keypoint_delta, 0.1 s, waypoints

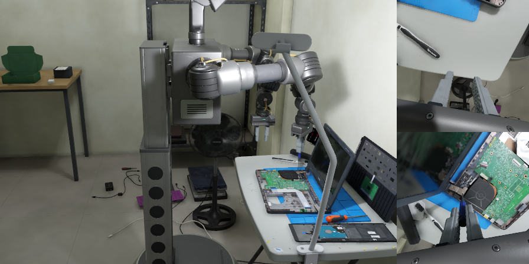R 453 670 1534, 0 100 0, -66 0 -75, 11. L 309 687 1702, 0 100 0, -100 0 -8, 33. Base. Camera 803, 0 36 93, 100 -1 0

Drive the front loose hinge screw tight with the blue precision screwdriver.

R500504500486500496514500504 L499500501500500498500500498 B500500501
